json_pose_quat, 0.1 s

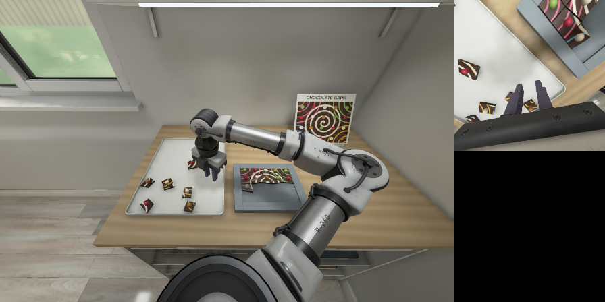R 615 -5 89, 0 0 -100, -66 -75 0, 25. Base. Head -8 42. Camera 253 -12 533, 74 -10 -67, -14 -99 0
{"arm": {"position": [0.615, -0.005, 0.089], "rotation": [0.002, 0.935, -0.354, -0.001], "gripper": 0.025}, "base": [0.000, 0.000, 0.000], "head": [-0.142, 0.733]}

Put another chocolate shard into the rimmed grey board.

{"arm": {"position": [0.630, 0.058, 0.089], "rotation": [0.001, 0.934, -0.358, -0.002]}}
